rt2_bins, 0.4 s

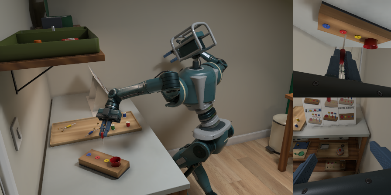R 447 -269 1108, 43 80 -42, 90 -41 16, 110. L 89 694 972, -31 71 -62, -92 -40 0, 11. Base. Camera -760 1295 1536, 64 -68 -36, -74 -67 -4

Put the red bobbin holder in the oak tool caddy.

0 128 128 128 128 128 128 0 119 150 120 130 129 128 255 128 128 128
